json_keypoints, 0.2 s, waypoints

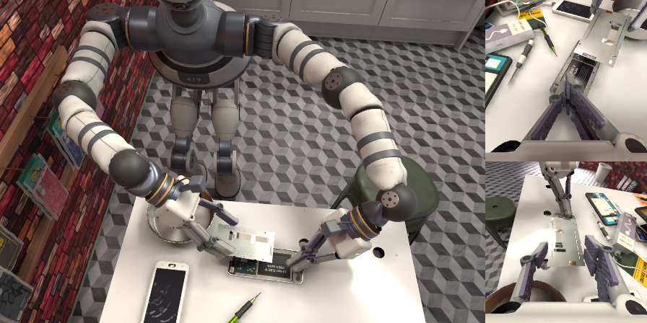R 594 152 80, 21 77 -60, 97 -12 20, 64. L 624 304 33, 29 -65 -70, -92 -40 0, 0. Camera 891 196 745, -59 -3 -81, -8 100 2
{"right": {"points": [568.8, 59.8, 152.3, 553.5, 156.9, 71.8, 635.1, 147.2, 88.2]}, "left": {"points": [590.1, 382.4, 117.9, 615.2, 300.2, 33.5, 633.5, 308.3, 33.5]}}

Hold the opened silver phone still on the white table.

{"right": {"points": [569.5, 59.7, 151.8, 556.5, 156.6, 71.7, 633.5, 147.4, 87.1]}, "left": {"points": [591.0, 382.9, 113.4, 616.1, 301.2, 28.5, 634.4, 309.3, 28.5]}}
